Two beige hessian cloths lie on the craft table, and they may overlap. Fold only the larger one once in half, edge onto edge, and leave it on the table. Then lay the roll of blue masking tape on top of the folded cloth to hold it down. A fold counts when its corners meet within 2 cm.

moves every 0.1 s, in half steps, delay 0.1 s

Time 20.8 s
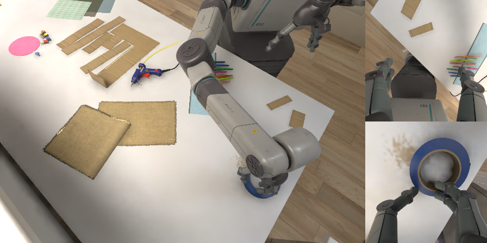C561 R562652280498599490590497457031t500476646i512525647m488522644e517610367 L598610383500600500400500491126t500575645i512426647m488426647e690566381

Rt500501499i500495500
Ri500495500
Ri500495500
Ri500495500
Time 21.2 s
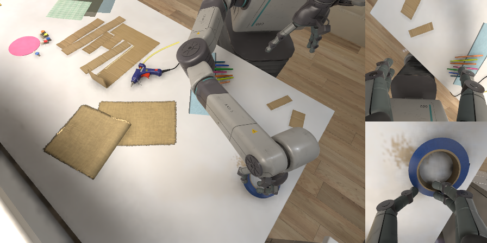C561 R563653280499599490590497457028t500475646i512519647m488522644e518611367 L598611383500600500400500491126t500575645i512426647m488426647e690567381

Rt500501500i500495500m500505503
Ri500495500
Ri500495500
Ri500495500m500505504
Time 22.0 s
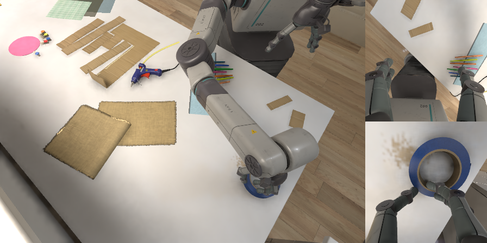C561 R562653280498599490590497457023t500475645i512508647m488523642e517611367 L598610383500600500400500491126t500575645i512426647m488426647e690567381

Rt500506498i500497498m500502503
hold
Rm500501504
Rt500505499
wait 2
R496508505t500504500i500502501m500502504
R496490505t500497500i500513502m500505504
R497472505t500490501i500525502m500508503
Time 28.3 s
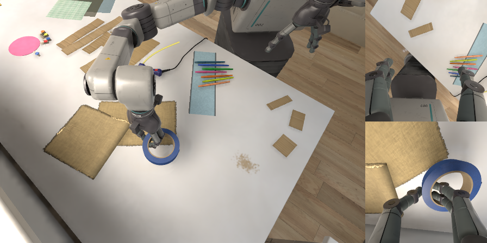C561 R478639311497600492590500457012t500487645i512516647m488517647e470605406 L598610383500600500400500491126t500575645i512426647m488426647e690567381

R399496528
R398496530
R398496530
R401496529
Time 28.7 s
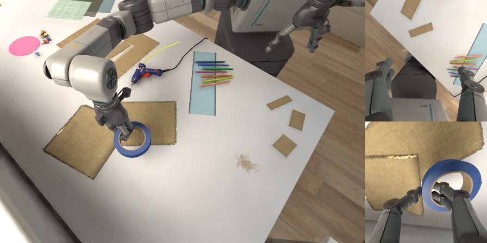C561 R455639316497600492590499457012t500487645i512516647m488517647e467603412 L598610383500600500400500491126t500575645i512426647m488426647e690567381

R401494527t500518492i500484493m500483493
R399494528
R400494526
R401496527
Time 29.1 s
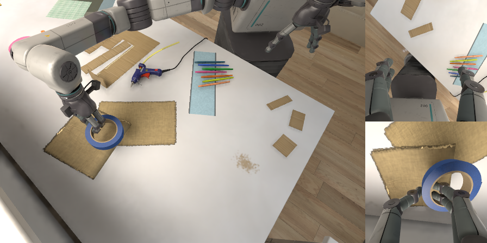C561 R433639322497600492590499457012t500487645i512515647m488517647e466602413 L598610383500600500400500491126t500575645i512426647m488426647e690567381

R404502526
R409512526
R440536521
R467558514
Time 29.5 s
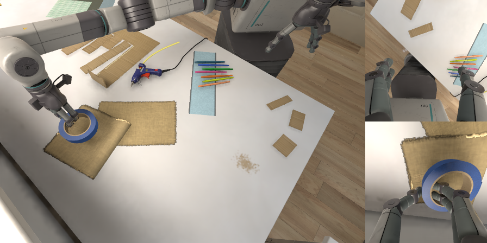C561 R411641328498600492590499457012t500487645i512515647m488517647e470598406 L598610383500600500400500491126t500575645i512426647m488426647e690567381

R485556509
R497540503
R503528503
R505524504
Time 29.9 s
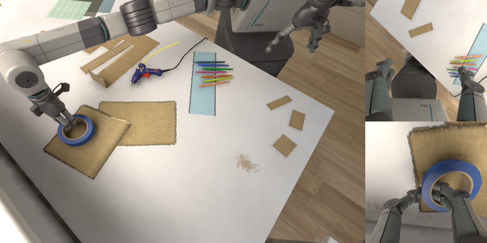C561 R406653329497600492590500457012t500487645i512515647m488517647e471600404 L598611383500600500400500491126t500575645i512426647m488426647e690567381

R504512506
hold
hold
Rt500510496i500492497m500492497
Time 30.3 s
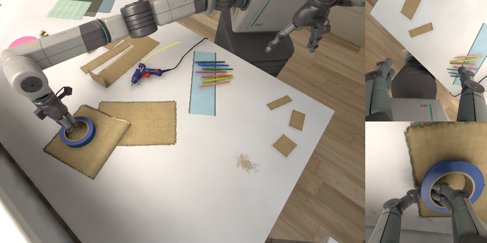C561 R406656329497600492590500457012t500486646i512515646m488516646e471602404 L598610383500600500400500491126t500575645i512426647m488426647e690567381

R505494504t500500499i500499500m500499500
Rt500499500i500501500m500501500
R506492505t500499500i500502500m500502500
Rt500499500i500503500m500502500
R505490504t500498500i500503500m500503500
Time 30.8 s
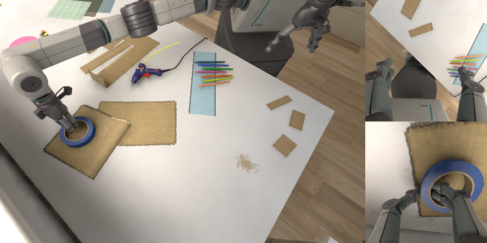C561 R406656329497600492590500457016t500484646i512517647m488518647e471602404 L598611383500600500400500491126t500575645i512426647m488426647e690567381

R505486504t500490500i500508500m500508500
R505480504t500489500i500508500m500509500
R504466506m500505500
R506452505
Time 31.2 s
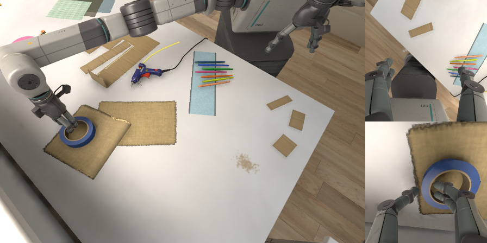C561 R405653329497600492590500457033t500475646i512524647m488525647e471601404 L598610383500600500400500491126t500575645i512426647m488426647e690567381

R511446510t500499500
R517442515
R529438527
R540436536
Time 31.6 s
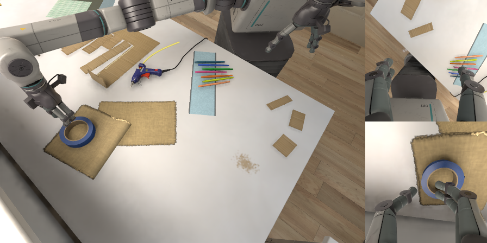C561 R408642330496600492590500457036t500472646i512526647m488526647e470598406 L598610383500600500400500491126t500575645i512426647m488426647e690567381

R543440540
R542442537
R535452529
R526464521 L502498501
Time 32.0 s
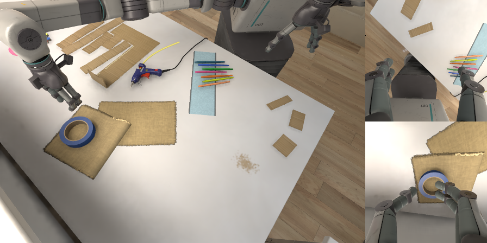C561 R416629338496600492590500457036t500472646i512526647m488526647e464598421 L598610383500600500400500491126t500575645i512426647m488426647e690567381

R517476515
R511484510
hold
R503494503
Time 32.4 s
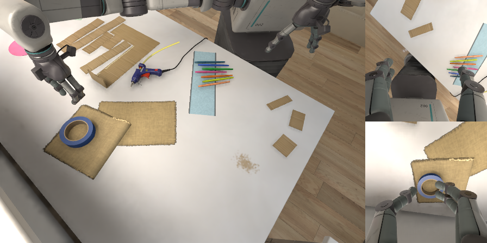C561 R419625340496600492590500457036t500472646i512526647m488526647e463597425 L598611383500600500400500491126t500575645i512426647m488426647e690567381

hold
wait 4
R505494503
hold
R503496503
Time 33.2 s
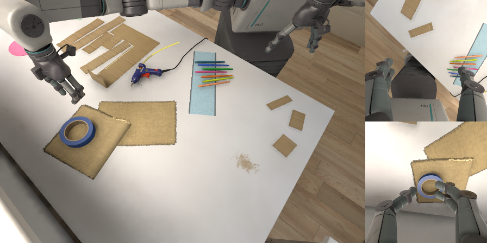C561 R419625340497600492590500457036t500472646i512526647m488526647e463597425 L598610383500600500400500491126t500575645i512426647m488426647e690567381

hold
hold
hold
hold
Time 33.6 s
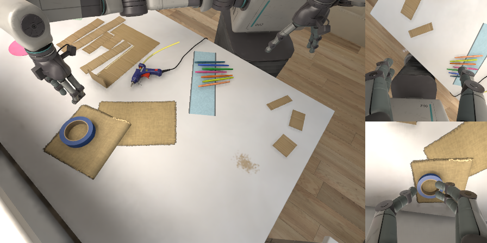C561 R420625340497600492590500457036t500472646i512526647m488526647e463597425 L598610383500600500400500491126t500575645i512426647m488426647e690567381

hold
hold
hold
hold
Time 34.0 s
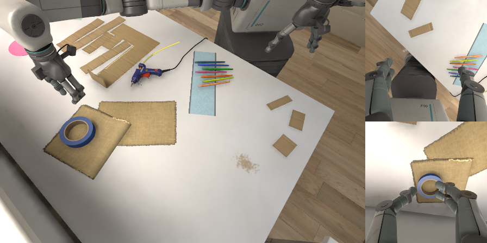C561 R420625340497600492590500457036t500472646i512526647m488526647e463597425 L598610383500600500400500491126t500575645i512426647m488426647e690567381

done
